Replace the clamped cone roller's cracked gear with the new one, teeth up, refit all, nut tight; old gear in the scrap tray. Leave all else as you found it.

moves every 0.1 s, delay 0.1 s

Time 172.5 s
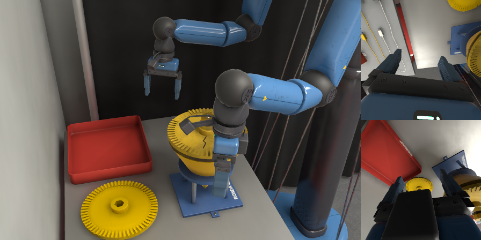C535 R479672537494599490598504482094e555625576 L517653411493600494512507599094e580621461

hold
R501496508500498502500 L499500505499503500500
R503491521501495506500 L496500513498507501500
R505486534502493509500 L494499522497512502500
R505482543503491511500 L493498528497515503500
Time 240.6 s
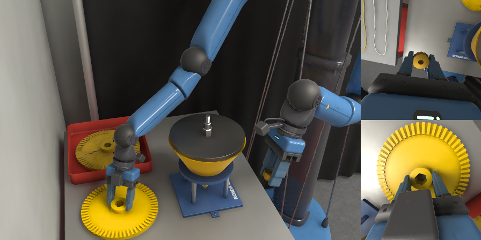C535 R447729463487594467407500536054e508634526 L551670429473594479476515596037e624651485

R500482500
R500480499 L501499501
R501481500
R501487501
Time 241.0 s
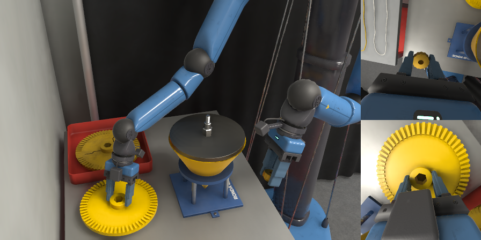C535 R447723463487594467407500536054e511637529 L551670429473594479476515596037e624651485

hold
hold
hold
R500497500
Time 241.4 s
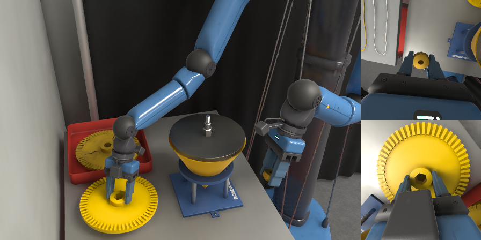C535 R447722463487594467407500536054e512638530 L551670429473594479476515596037e624651485

R500492500e501496501 L501495501e499496500
R501485500e501489501 L501487501e499488500
R501478501e501483502 L501479500e499481499
R501473501e502481502 L501474501e498479498
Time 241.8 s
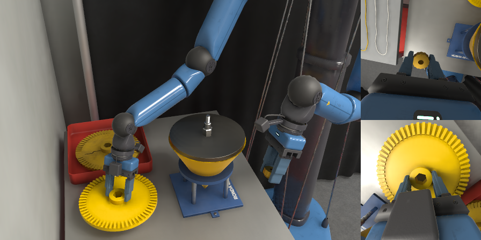C535 R447718463487594467407500536054e512635530 L551666429473594479476515596037e624648485

R500472501e502482502 L501474501e498479498
R501476501e501481501 L501478501e499480499
R501477500e501481501 L501479500e500480500
R500478500e500480501 L501480500e500480500
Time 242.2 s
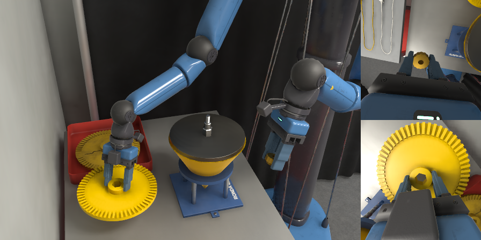C535 R447707463487594467407500536054e513627530 L551656429473594479476515596037e623639485

R500478500e500480501 L501480500e500480500
R500481501e500480500 L501483501e501480501
R501487501e499482499 L501489501e502484502
hold
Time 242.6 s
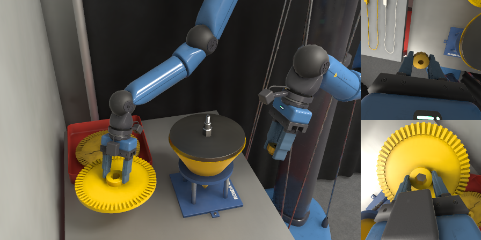C535 R447700463487594467407500536054e512618530 L551648429473594479476515596037e623630485

hold
hold
R500497500
hold
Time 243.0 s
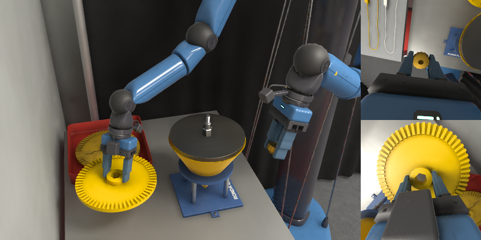C535 R447699463487594467407500536054e512615530 L551648429473594479476515596037e624628485

R502489501499501500500
R504475501499502500500
R506462501500503500500
R508452501500503500500
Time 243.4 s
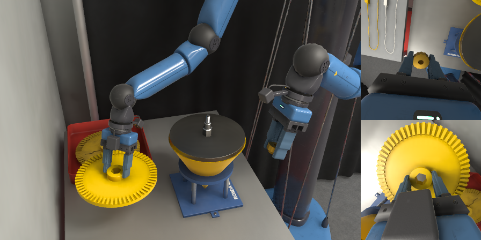C535 R448693463487594467408500538054e514617532 L551648429473594479476515596037e624628485

R510447501499503500500
R511446502499503500500
R513448503500503500500
R516452504500503501490
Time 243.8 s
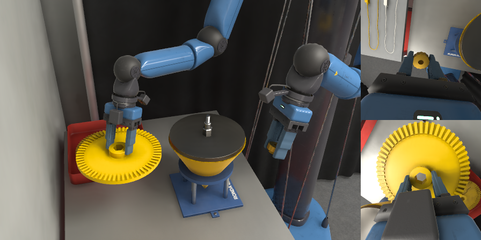C535 R452671464485593468410501543052e520621536 L551648429473594479476515596037e624628485

R521457505500502500490
R526460507500501500490
R531465509500499500500
R536470511
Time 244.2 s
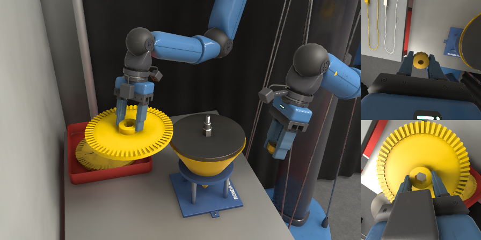C535 R462653467484594469411500545052e525623538 L551648429473594479476515596037e624628485

R541475513499498500500
R545479515499497500500
R549482516500496500500
R551484516500496500500
